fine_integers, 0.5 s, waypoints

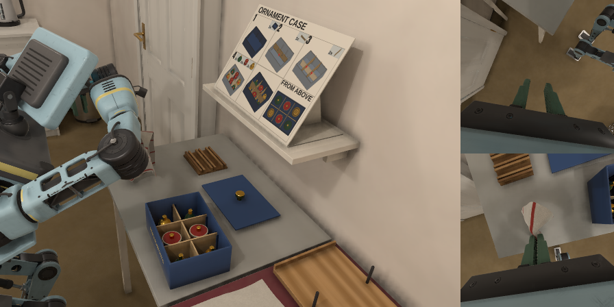R 486 14 988, 29 0 -96, -2 -100 -1, 4. L 373 371 928, 6 -5 -100, -94 -34 -4, 30. Base. Camera 251 -1065 1587, 42 74 -52, 89 -45 7
48567,1374,98760,-31007,349,-4568,357,37315,37131,92846,25587,-18068,1159,2967,0,0,0

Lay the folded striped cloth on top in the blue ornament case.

52801,-11622,102230,-30846,585,-5482,0,37349,37076,92861,25577,-18087,1145,2967,1,-5,-1
